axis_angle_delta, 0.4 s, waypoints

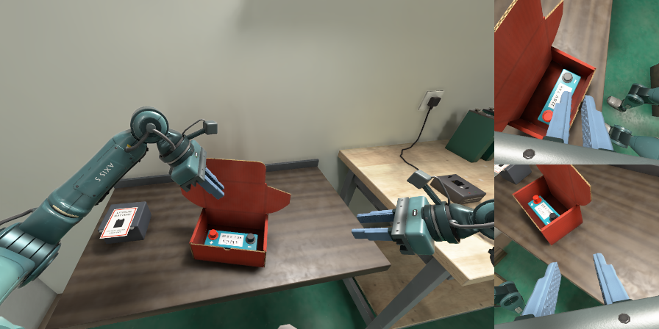R 452 -186 231, 34 68 -65, 90 -43 1, 40. L 466 147 273, 14 -52 -84, -96 -29 2, 14. Base. Head 10 36. Camera 116 15 615, 80 14 -59, 17 -99 0

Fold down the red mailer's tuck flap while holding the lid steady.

right position: 5.8 8.2 0.2; rotation: 0.03 -0.02 1.00 14.8
left position: 8.2 -1.7 5.0; rotation: -0.72 -0.22 -0.66 8.0; gripper: 0.1
base: 0.0 0.0 0.0
